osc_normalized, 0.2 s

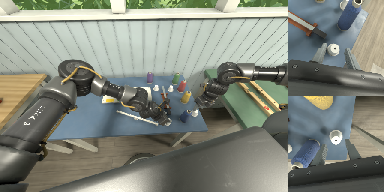R 358 -458 80, 1 0 -100, 6 -100 0, 50. L 346 -227 82, 4 -63 -78, -99 -13 6, 50. Base. Head -14 52. Camera 123 -20 639, 60 -15 -79, -25 -97 0

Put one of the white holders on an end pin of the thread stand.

[0.000, 0.000, 0.000, 0.000, 0.000, 0.000, 0.08, -0.011, -0.054, -0.017, -0.014, -0.067, -0.075, 0.09, 0.000, 0.000, 0.000, 0.000, 0.000]
